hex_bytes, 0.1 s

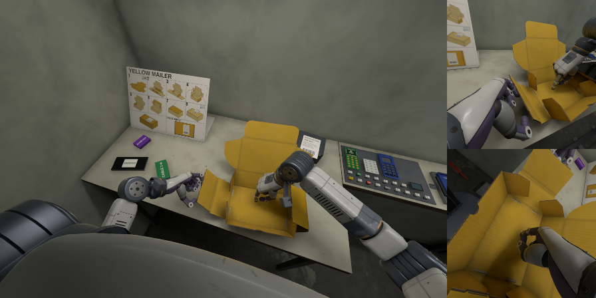R 183 635 254, 37 92 -14, -86 40 33, 0, tips 33 78 95, 29 107 123, 5 40 64, -10 37 58, -22 37 55. L -81 588 253, 65 71 -28, -37 -3 -93, 29, tips 16 -16 107, 16 -78 108, 6 -44 74, -10 -40 66, -21 -39 60. Head 18 52. Camera 1533, 0 79 62, 100 0 0

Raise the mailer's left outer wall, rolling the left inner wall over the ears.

8017FF800800800800FFF800800800800800800800800800800800800800800800800801800800800800B28800800800800800800800800800800800800800800800800800
